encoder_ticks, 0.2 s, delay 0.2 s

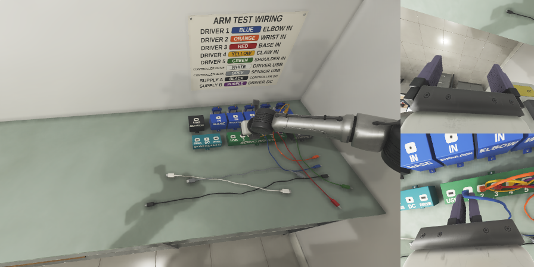R joints 98 45 -122 92 67 -48 65, 636 -297 919, 47 -3 -88, -7 -100 0, 11. L joints 159 76 -126 128 122 -106 52, 311 366 1218, 0 0 -100, 0 -100 0, 94. Torso joints 328. Base. Head -10 52. Camera 234 -13 1471, 61 -11 -79, -17 -98 0
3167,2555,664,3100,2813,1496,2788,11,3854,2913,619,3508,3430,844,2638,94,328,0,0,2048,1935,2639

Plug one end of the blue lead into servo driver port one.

3140,2549,665,3087,2791,1511,2800,0,3854,2913,619,3508,3430,844,2638,94,328,0,0,2048,1936,2639
